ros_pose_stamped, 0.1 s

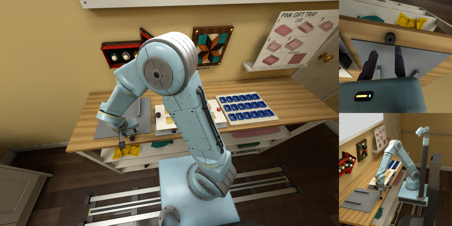R 304 363 68, 0 -1 -100, -37 93 -1, 41. Base. Camera 13 175 614, 59 -8 -80, -13 -99 0
pose: {position: {x: 0.3036, y: 0.3631, z: 0.0682}, orientation: {x: 0.189, y: -0.982, z: 0.004, w: 0.000}}
gripper: {position: 0.0410}
base: {forward: 0.0000, left: 0.0000, turn_left: 0.000}

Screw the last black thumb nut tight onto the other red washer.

pose: {position: {x: 0.3017, y: 0.3643, z: 0.0472}, orientation: {x: 0.194, y: -0.981, z: 0.004, w: 0.000}}
base: {forward: 0.0000, left: -0.0002, turn_left: 0.000}
